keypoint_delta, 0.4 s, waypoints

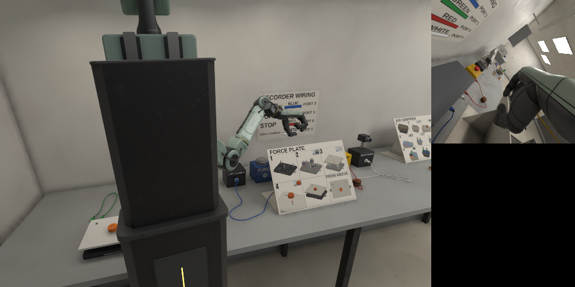R 426 364 1106, 43 88 -18, 88 -37 29, 11, tips 23 35 129, 23 78 130, 8 52 89, -13 49 80. Base. Camera 1480, -1 34 94, 100 3 0

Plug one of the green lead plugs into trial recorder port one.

R452502494482507498506500517t500489500i499512500m500500500r500500499 B500500500
